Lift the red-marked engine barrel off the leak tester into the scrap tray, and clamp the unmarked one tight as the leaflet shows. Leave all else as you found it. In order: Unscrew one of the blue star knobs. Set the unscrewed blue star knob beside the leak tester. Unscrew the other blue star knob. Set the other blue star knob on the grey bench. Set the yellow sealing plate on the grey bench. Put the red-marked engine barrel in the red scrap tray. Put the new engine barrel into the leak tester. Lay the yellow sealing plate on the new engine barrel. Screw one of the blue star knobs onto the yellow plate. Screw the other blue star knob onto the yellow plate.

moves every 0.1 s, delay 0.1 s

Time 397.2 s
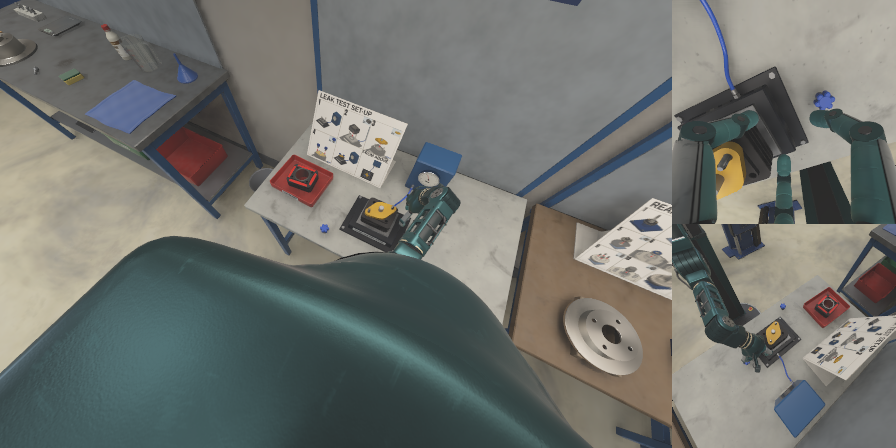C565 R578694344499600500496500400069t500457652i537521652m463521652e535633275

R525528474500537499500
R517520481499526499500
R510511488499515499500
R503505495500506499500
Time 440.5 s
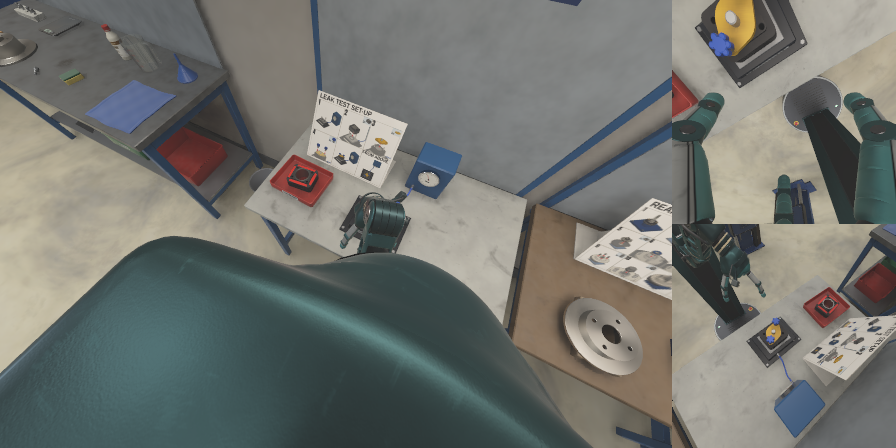C565 R525652315501600501502501400148t500416652i573542653m427542653e511643254

hold
hold
hold
hold
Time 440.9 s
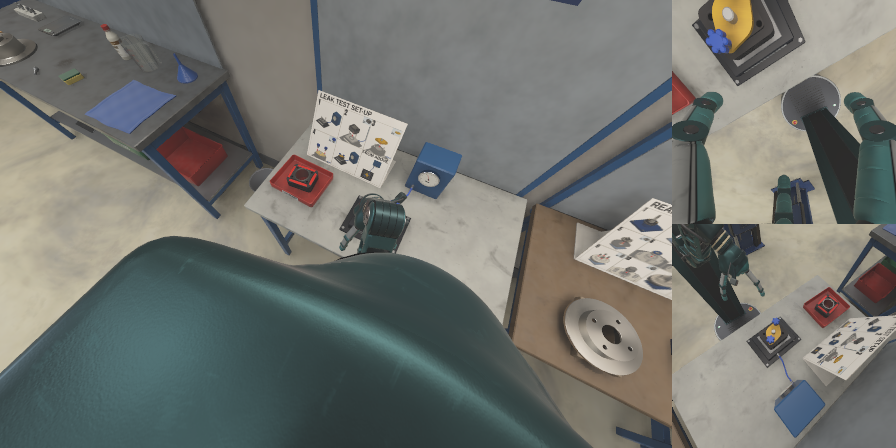C565 R524651314500600500503500400148t500415652i573542653m427542653e511643254

hold
hold
R500500501
hold
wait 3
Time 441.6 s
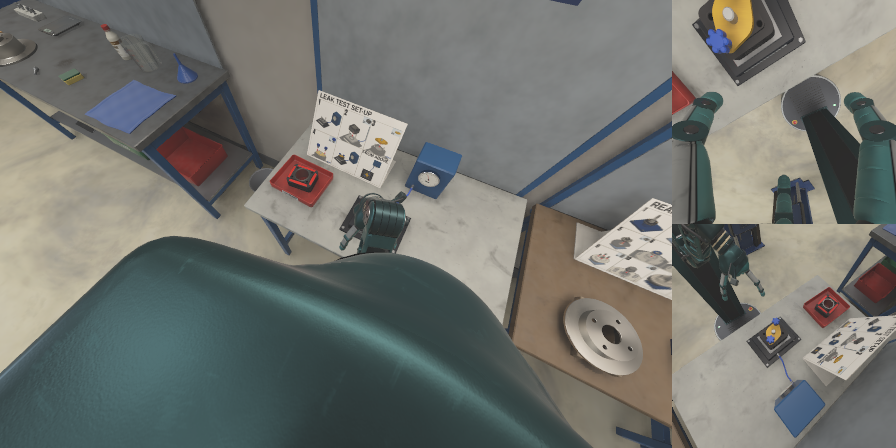C565 R524651314500600500503500400148t500415652i573542653m427542653e512643255

hold
hold
hold
hold
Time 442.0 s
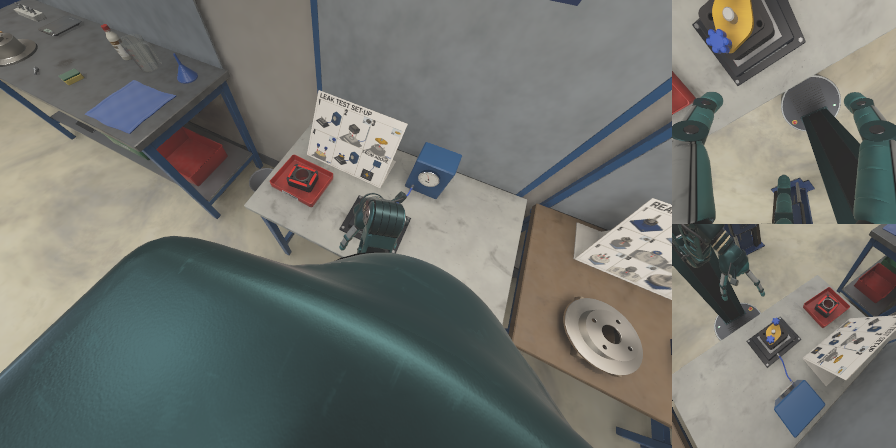C565 R524651314500600500503500400148t500415652i573542653m427542653e512643255

hold
hold
hold
hold
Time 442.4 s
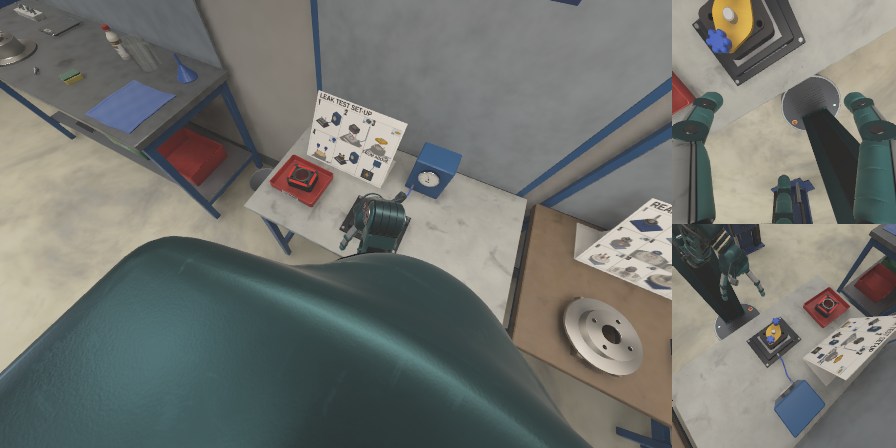C565 R524651314500600500503500400148t500415652i573542653m427542653e512643254

done
